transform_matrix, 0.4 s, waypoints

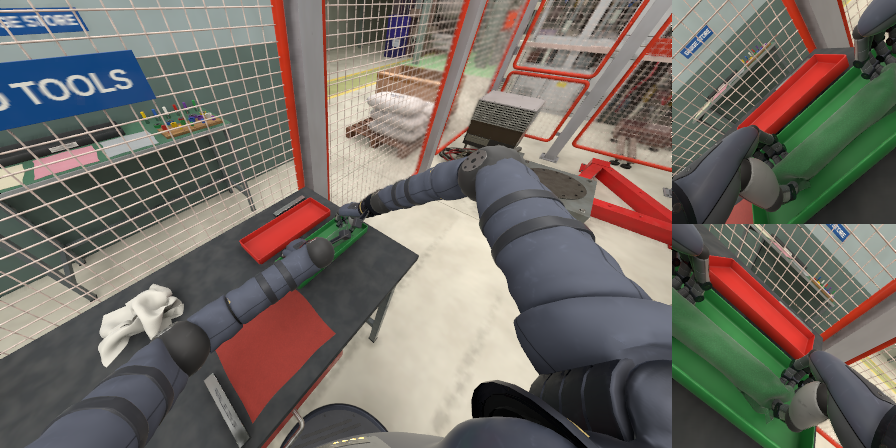R 680 -205 873, 8 4 -100, 79 60 8, 19, tips 16 32 123, 21 66 125, 4 67 125, -13 63 122, -28 65 109. L 570 -29 874, 8 4 -100, -91 -41 -9, 30, tips 15 -24 124, 21 -69 125, 4 -70 126, -13 -70 122, -27 -72 109. Base. Head -15 45. Camera 129 -21 1479, 68 -18 -71, -26 -97 0
right matrix: -0.606 0.792 0.077 0.680 0.795 0.605 0.037 -0.205 -0.017 0.084 -0.996 0.873; gripper: 0.019; thumb: 0.016 0.032 0.123; index: 0.021 0.066 0.125; middle: 0.004 0.067 0.125; ring: -0.013 0.063 0.122; little: -0.028 0.065 0.109
left matrix: 0.412 -0.908 0.081 0.570 -0.911 -0.410 0.042 -0.029 -0.005 -0.091 -0.996 0.874; gripper: 0.030; thumb: 0.015 -0.024 0.124; index: 0.021 -0.069 0.125; middle: 0.004 -0.070 0.126; ring: -0.013 -0.070 0.122; little: -0.027 -0.072 0.109
base: 0.000 0.000 0.000
head: -0.260 0.786

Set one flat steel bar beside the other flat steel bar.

right matrix: -0.606 0.792 0.077 0.680 0.795 0.605 0.037 -0.205 -0.017 0.084 -0.996 0.875; gripper: 0.021; thumb: 0.015 0.029 0.124; index: 0.021 0.065 0.125; middle: 0.004 0.066 0.125; ring: -0.013 0.061 0.122; little: -0.028 0.063 0.109
left matrix: 0.412 -0.908 0.081 0.569 -0.911 -0.410 0.042 -0.028 -0.005 -0.091 -0.996 0.876
head: -0.259 0.787
